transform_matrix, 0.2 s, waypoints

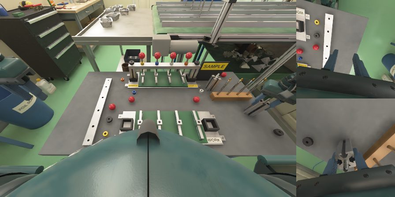R 383 -552 78, 0 0 -100, 64 76 0, 40. L 310 370 231, 0 0 -100, 0 100 0, 41. Base. Head 0 52. Camera 105 0 478, 62 0 -78, 0 -100 0
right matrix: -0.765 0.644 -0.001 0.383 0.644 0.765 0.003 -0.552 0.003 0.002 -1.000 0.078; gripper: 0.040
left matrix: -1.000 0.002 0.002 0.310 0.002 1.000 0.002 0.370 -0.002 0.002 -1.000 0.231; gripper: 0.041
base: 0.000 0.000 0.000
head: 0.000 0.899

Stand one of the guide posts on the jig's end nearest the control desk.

right matrix: -0.765 0.644 -0.001 0.383 0.644 0.765 0.003 -0.551 0.003 0.002 -1.000 0.079; gripper: 0.000
